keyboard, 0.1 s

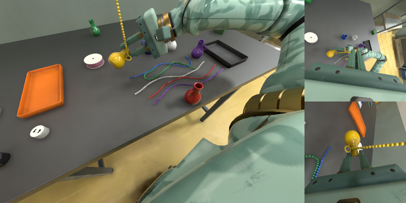R -82 186 325, -89 45 0, -45 -89 9, 24. L -84 -86 290, 39 73 57, 90 -43 -6, 4. Camera 274, 0 83 55, 100 0 0

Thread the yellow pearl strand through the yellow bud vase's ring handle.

R> x24 L> f1 w1 x4
